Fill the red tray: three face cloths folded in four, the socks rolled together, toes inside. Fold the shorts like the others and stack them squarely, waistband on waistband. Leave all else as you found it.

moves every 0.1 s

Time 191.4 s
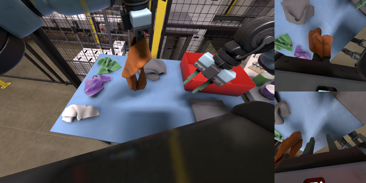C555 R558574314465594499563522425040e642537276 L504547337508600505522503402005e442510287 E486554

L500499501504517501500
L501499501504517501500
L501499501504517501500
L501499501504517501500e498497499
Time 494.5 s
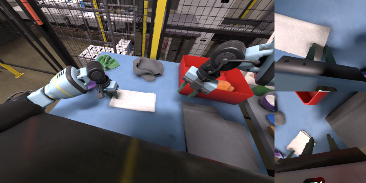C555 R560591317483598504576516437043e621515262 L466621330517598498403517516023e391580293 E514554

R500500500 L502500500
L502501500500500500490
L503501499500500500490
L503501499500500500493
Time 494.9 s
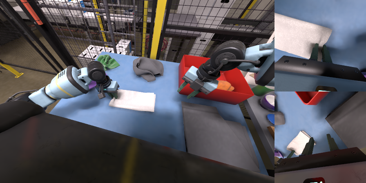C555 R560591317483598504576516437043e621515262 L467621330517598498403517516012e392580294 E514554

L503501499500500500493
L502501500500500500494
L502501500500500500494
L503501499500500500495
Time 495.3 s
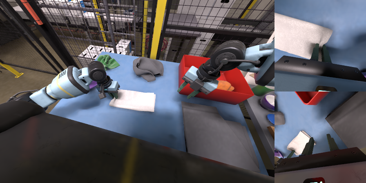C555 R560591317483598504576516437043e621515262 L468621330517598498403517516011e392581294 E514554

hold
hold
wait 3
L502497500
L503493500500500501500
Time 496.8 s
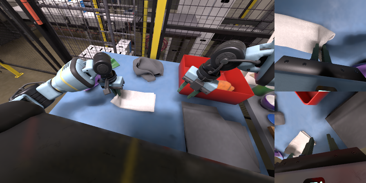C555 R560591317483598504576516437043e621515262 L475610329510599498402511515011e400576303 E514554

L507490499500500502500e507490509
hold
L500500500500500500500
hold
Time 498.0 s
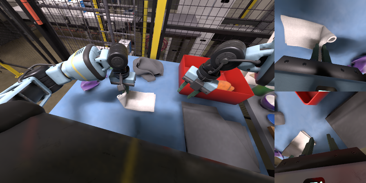C555 R560591317483598504576516437043e621515262 L487600327501600500401501515011e413562315 E514554

L520497497501500504500e523484511
L521498496501500504500e524483510
L520499496500500504500e525482510
L520499497500500504500e526482509
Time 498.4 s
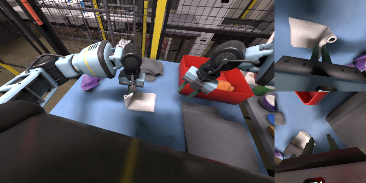C555 R560591317483598504576516437043e621515262 L496599325494600501401494515011e424555320 E514554

L520499497501500505500e527484507
L520503497501501505500e527491504
L519509497501500504500e526498502
L519511497501500504500e525498501
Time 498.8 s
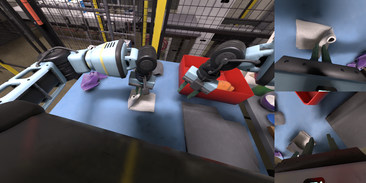C555 R560591317483598504576516437043e621515262 L505601324487599502402486515011e435551322 E514554

L519510497501500504500e526493501
L519510497501500504500e527494500
L518511497501500504500
L514511498500500503500
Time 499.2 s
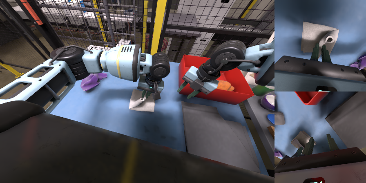C555 R560591317483598504576516437043e621515262 L513606323480598503403480515011e447549322 E514554

L511510498500500502500
L509510498501500502500
L509510498501500502500
L509511498500500502500
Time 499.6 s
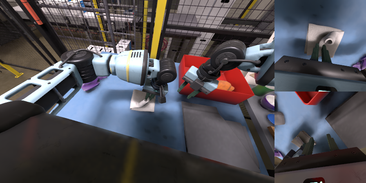C555 R560591317483598504576516437043e621515262 L518610322477597504404476515011e454551320 E514554

L509511499500501502500
L509510499501500502500
L509509498501500502500
L506506499
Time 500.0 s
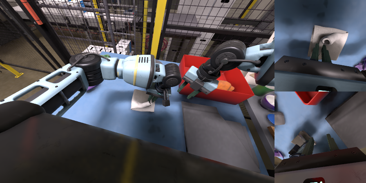C555 R560591317483598504576516437043e621515262 L522615322473596504405473515011e460554319 E514554

hold
hold
hold
hold
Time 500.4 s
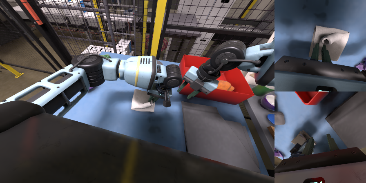C555 R560591317483598504576516437043e621515262 L522615322473596505405473515011e460554318 E514554

L503502498
L505504497
L504504498
hold
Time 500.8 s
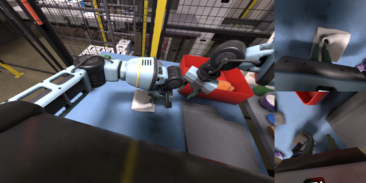C555 R560591317483598504576516437043e621515262 L523616321473596505405473515011e462555318 E514554

hold
hold
L501499500500500499500
L502497500499500498510
L502497500499500497500
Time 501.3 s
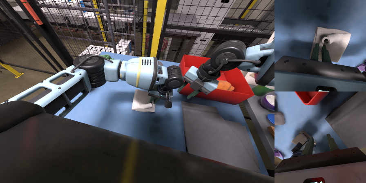C555 R560591317483598504576516437043e621515262 L524616321475597504405474515014e461554318 E514554

L501497500499500496518
L501497500500500496500
L501498500500500497511
L501498499499500497500
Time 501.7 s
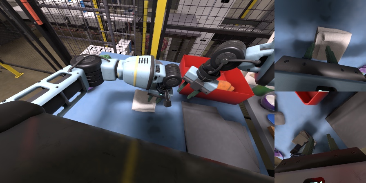C555 R560591317483598504576516437043e621515262 L524615321480598504403480516043e459554319 E514554

L501496499499499497500
L500488500499498496500
L498479500500498494500
L497476500500497494500e485488505
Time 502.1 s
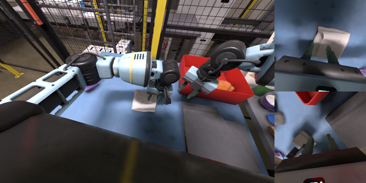C555 R560591317483598504576516437043e621515262 L524610321487599502402486514043e455553320 E514554

L495477500499495495500
L484481502499491496500
L473484503500487497500
L467486504500485497500
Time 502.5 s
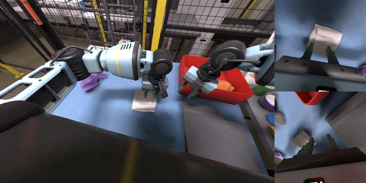C555 R560591317483598504576516437043e621515262 L517601321493600501400493500043e444550322 E514554

L467486505500485497500
L468486505500485498500
L468486504500485498500
L468486504499485498500e464493496
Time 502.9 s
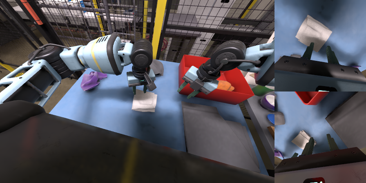C555 R560591317483598504576516437043e621515262 L503595323498600501403498477043e428548322 E514554

L467487505499485498500e464492494
L468492504501485498500
L469498503502485499500
L470501503502486499500
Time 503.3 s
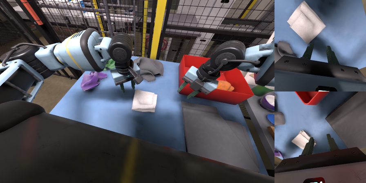C555 R560591317483598504576516437043e621515262 L489591325501600502411502455043e413546318 E514554

L470500504502486499500
L469500503502485500500
L469500503502485500500
L469500503502486499500
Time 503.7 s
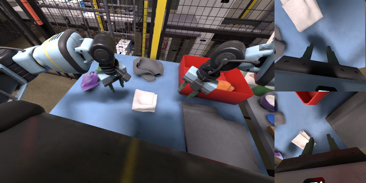C555 R560591317483598504576516437043e621515262 L475591326501600506423505437043e399547312 E514554

L469500503502486499500
L469501503503486500500
L469500503503486500500
L470500503502485499500
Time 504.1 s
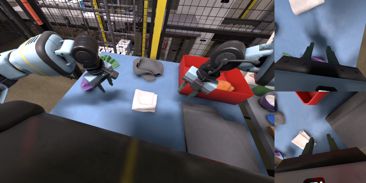C555 R560591317483598504576516437043e621515262 L462591327501599510438509422043e387546304 E514554

L470500503502485499500e475493479
L469500503502486499500
L469501503502486499500
L469504503503486499500
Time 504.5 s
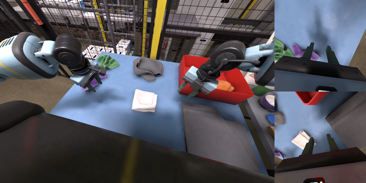C555 R560591317483598504576516437043e621515262 L448591329500599514458512410043e376544294 E514554

L470507504504486498500
L471508504504486497500
L470508503504486497500
L470508503504486498500
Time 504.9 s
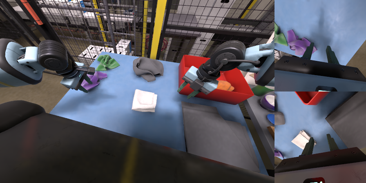C555 R560591317483598504576516437043e621515262 L435595330501598520478519404043e367542282 E514554

L471509503503486497497
L470509504504486497500
L472508503504487498500
L483504501502492499500
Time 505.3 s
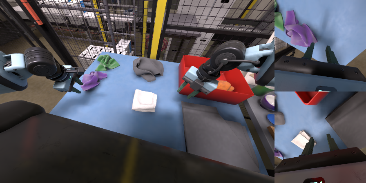C555 R560591317483598504576516437043e621515262 L422598331500597525500525403040e361540271 E514554

hold
L500500501
hold
hold
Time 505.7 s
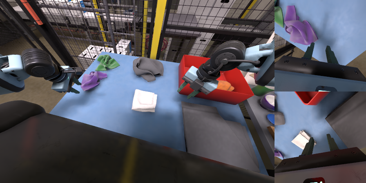C555 R560591317483598504576516437043e621515262 L420599331499597526502526403040e361539270 E514554

hold
R482504502500495498500
R464507504499490495500
R456508506499489494500
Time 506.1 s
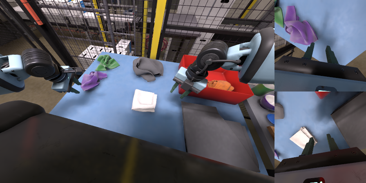C555 R550593318487599502583512445043e615515268 L420599331499597526502526403040e361540270 E514554

R459508505500490495500
R476505502500493497500e480508517
R493501501e500519506
Re509526501 Le501500500
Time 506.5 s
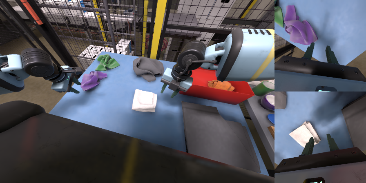C555 R541594319491600501587508452043e606519276 L421598331499597526502526403040e361540270 E514554

R501500500e509527500
Re506528501
Re504528501
Re505528499
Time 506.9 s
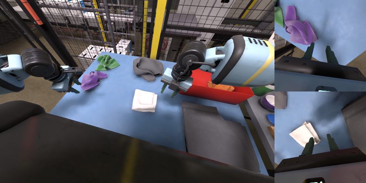C555 R541595319491600501587508452043e609531276 L421599331499597526502526403040e361540270 E514554

R498501500500499499503e501527501
R482504502500495497500e483516512
R465507505500491495500
R457508506500489494500
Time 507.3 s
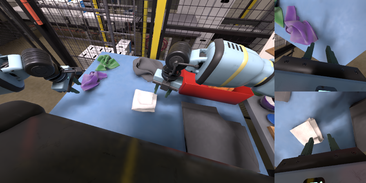C555 R531597321496600500592504460046e602538281 L420599331499597526502526403040e361539270 E514554

R458510505500489494500
R465511505499491495500
R472514505499493495500
R475515505499494494500
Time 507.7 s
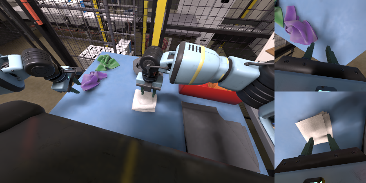C555 R516602323505600499596495472046e584540288 L420599331499597526502526403040e361540270 E514554

R475516504499495494500
R474515504499495494500
R474515504499494494500
R474515505500494494500
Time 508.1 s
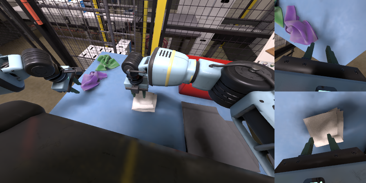C555 R505609325515599497597485481046e567543291 L421599331499597526502526403040e361540270 E514554

R477516504500495494500
R485517503500497497500
R495518501
R501519500500500500500
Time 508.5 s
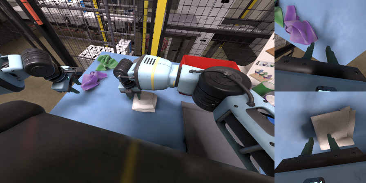C555 R500617326519598498597481484046e556547291 L421599331499597526502526403040e361540270 E514554

R501518500
R499511501
R499503500500500500491
R501500500
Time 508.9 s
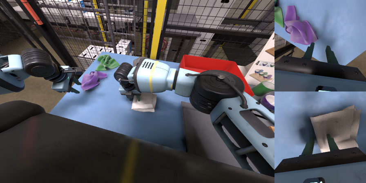C555 R500620326520598497597480484038e555549291 L421599331499597526502526403040e361540270 E514554

R502501500500500501485
R502501500
R502500499500500500490
R503500499
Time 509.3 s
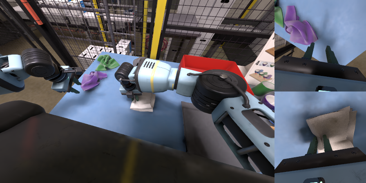C555 R501620326519598498597481484020e556549291 L420599331499597526502526403040e361540270 E514554

R503501500500500500490
R503502500
R503502499500500500493
R503502500500500500493
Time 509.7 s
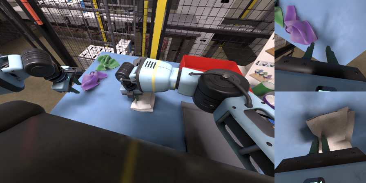C555 R502619326519598498597481485011e557549291 L420599331499597526502526403040e361540270 E514554

R503503500500500500494
R503503500499500500495
R502503500499500500495
hold
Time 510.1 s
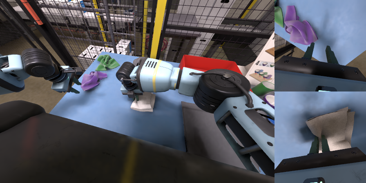C555 R502619326519598498597481485011e558549291 L421599331499597526502526403040e361540270 E514554

hold
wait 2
R503497499500501502500
R505491498501502504500
R505488498501502504500
